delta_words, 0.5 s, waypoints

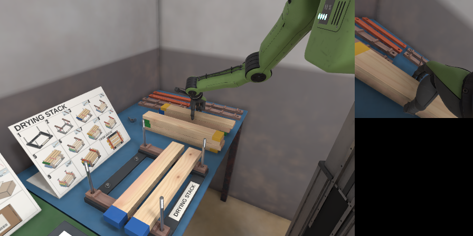R 113 542 997, -1 100 -1, 45 1 89, 69, tips 15 5 125, 24 89 125, 6 89 126, -10 40 66. Base. Camera 609, 1 50 87, 100 -3 0

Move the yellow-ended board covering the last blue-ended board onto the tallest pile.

R right 1 up 1 tipaway 0 close 9t500504500i500494500m500495500r500500500 B500500500
